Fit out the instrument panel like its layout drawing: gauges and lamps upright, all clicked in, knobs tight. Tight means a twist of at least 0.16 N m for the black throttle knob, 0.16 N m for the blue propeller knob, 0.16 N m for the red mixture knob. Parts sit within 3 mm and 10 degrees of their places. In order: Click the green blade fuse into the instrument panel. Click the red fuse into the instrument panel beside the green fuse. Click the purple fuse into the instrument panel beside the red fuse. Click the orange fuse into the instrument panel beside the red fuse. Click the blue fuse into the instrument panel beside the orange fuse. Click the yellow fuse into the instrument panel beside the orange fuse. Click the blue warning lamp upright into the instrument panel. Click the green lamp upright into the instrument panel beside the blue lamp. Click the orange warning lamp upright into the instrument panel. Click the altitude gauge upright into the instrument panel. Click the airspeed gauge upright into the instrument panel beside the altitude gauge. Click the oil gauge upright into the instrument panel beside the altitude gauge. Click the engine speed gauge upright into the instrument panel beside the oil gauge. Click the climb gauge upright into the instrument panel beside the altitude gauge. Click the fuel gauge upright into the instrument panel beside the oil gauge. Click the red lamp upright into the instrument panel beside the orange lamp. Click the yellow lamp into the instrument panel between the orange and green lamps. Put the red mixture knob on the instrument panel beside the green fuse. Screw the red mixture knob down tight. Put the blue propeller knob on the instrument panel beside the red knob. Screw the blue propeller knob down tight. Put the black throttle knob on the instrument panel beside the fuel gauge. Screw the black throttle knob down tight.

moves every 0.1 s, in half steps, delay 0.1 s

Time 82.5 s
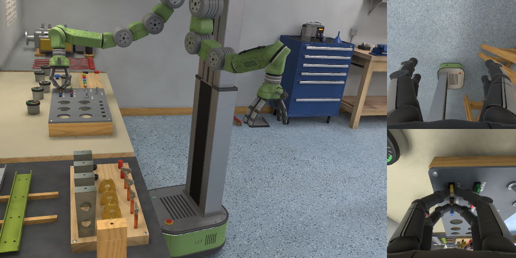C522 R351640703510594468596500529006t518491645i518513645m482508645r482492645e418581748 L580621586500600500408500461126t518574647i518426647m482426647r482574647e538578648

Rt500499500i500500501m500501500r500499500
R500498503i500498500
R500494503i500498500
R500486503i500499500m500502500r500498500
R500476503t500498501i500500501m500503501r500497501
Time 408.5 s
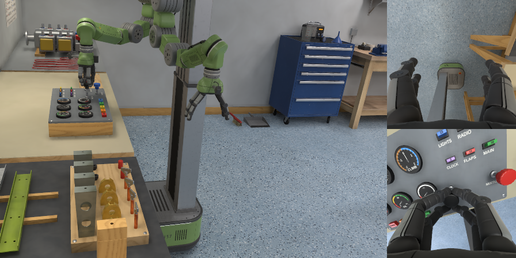C522 R387630688500600500504500600001t520492645i518509646m482507645r482491646e428576753 L525621589500600500404500474126t518574647i518426647m482426647r482574647e491579655

R500510503
R502508501
R502508504
R502508504
hold
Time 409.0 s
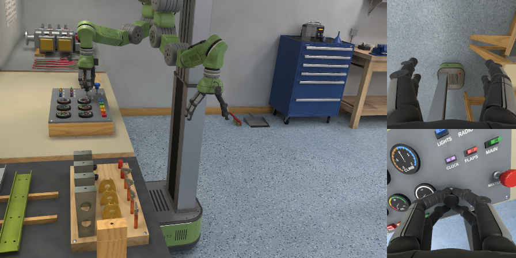C522 R387632688500600500504500600001t520492645i518509646m482507645r482491646e428577753 L525621589500600500404500474126t518574647i518426647m482426647r482574647e491579655

hold
hold
R500500503
R500500503500508500500
R500498503500542500500
R500500503500580500500
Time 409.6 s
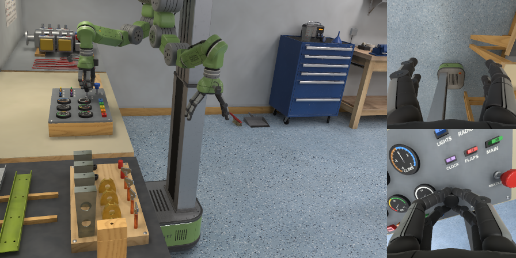C522 R387632688500600500510500599000t520492645i518509646m482507645r482491646e428578753 L525621589500600500404500474126t518574647i518426647m482426647r482574647e491579655

R500500503500598500500
R500498503500600500500
R500498503500600500500
R500500503500600500500
R500498503500600500500
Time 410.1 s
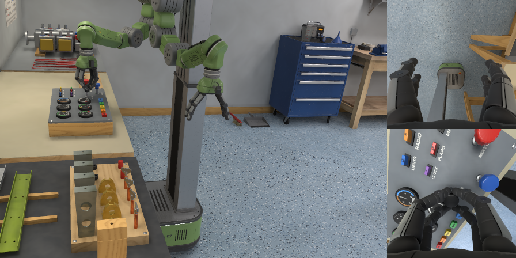C522 R387632688500600500590500544000t520492645i518509646m482507645r482492646e428582753 L525621589500600500404500474126t518574647i518426647m482426647r482574647e491579655

R500498503500600500500
R499498504500600500500
R499498504500600500500
R499498504500602500500
R501498506498602499500
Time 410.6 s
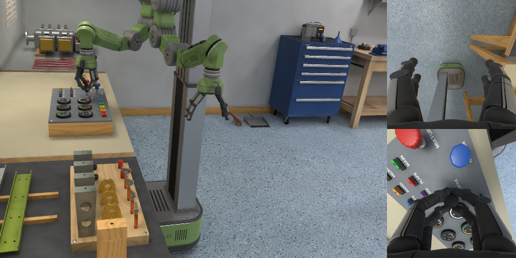C522 R387632688500600500592501462000t520492645i518509646m482507645r482492646e427587752 L525621589500600500404500474126t518574647i518426647m482426647r482574647e491579655

R501498506498600499500
R502498504500600500500
R502498504500600500500
R502498504500600500500e498504496
R502498504500600500500
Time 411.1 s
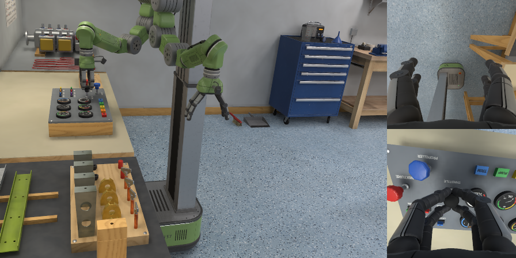C522 R387632688500600500522500402000t520493645i518509646m482507645r482492646e427590751 L524621589500600500404500474126t518574647i518426647m482426647r482574647e491579655

R502498504500600500500
R502498504500602500500
R502498504500602500500
R502498504500600500500
R502498504499592502500
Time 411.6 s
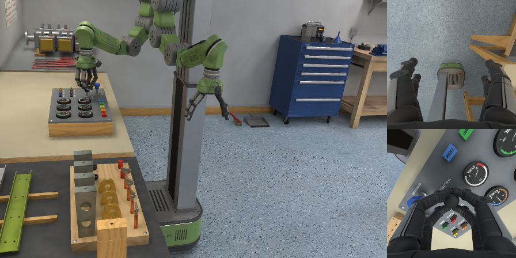C522 R387633688500600501433500426000t520493645i518509646m482507645r482492646e426593750 L524621589500600500404500474126t518574647i518426647m482426647r482574647e491579655

R502498504499558502500
hold
hold
hold
R502498504500500500500t499505497i500487494m500490495r500513494
Rt499499499i500496497m500498498r500504497
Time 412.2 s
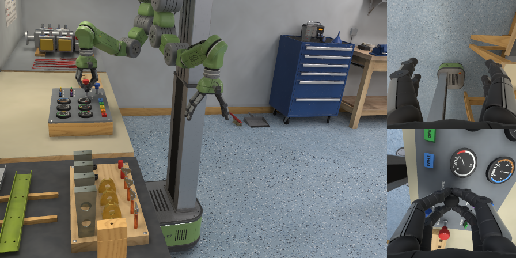C522 R387633688500600500411500454001t520492645i518509646m482508645r482492646e426594750 L524621589500600500404500474126t518574647i518426647m482426647r482574647e491579655

R503500502t499492501i500505500m500507501r500494500
Rt499490502i500509501m500510502r500491501
Rt499490502i500509501m500511502r500490501
Rt499495501i500508501m500509502
Rt500499500i500503500m500503500r500498500
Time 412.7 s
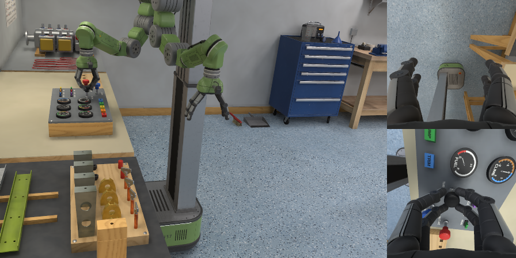C522 R387633688500600500411500454020t519482647i518518646m482518647r482483647e426594750 L525621589500600500404500474126t518574647i518426647m482426647r482574647e491579655

Ri500500501m500499500
R500498503498474499500t500501500i500498500
R500498503498430499500
R500498503500402500500
R500500503500392500500
